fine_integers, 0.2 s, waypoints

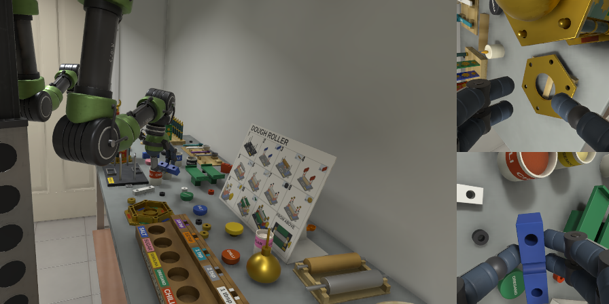R 374 -110 102, 54 11 -83, 83 7 55, 15, tips 0 -16 145, 12 16 147, -12 16 147. L 472 414 153, 67 -24 -71, -66 24 -71, 31, tips 0 25 145, 12 -24 146, -12 -24 146. Base. Camera -379 -850 456, 81 53 -26, 57 -82 10
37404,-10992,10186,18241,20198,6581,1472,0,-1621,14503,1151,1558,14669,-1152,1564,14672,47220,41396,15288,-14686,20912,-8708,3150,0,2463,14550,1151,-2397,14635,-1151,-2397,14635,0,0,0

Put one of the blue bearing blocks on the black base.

36029,-3400,13395,27072,9811,4590,124,0,-855,14238,1151,884,14462,-1152,891,14463,47241,41406,15266,-14686,20913,-8707,3182,0,2490,14556,1151,-2434,14644,-1152,-2434,14644,17,-10,1
